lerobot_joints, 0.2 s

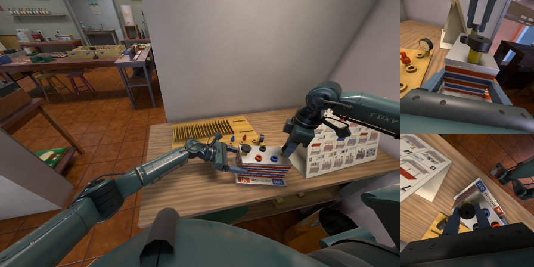R joints 78 86 -78 118 -90 91 164, 357 -394 140, 0 0 -100, -75 66 0, 33. L joints 52 -3 -76 62 -58 45 -81, 397 -251 60, -26 -92 -29, -96 28 0, 88. Torso joints 421. Base. Camera 111 -18 506, 73 -16 -67, -21 -98 0
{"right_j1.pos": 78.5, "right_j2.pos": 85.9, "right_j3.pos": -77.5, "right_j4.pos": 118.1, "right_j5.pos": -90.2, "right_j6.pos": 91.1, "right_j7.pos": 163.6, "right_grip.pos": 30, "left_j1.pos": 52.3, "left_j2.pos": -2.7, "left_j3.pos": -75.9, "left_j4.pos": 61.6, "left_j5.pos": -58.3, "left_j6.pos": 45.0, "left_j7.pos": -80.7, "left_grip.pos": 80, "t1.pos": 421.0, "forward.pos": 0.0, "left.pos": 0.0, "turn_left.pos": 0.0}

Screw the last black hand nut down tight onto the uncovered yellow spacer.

{"right_j1.pos": 78.5, "right_j2.pos": 85.9, "right_j3.pos": -77.5, "right_j4.pos": 118.1, "right_j5.pos": -90.2, "right_j6.pos": 91.1, "right_j7.pos": 163.2, "right_grip.pos": 21, "left_j1.pos": 52.3, "left_j2.pos": -2.8, "left_j3.pos": -75.9, "left_j4.pos": 61.5, "left_j5.pos": -58.2, "left_j6.pos": 45.1, "left_j7.pos": -80.8, "left_grip.pos": 73, "t1.pos": 421.0, "forward.pos": 0.0, "left.pos": -0.1, "turn_left.pos": 0.0}
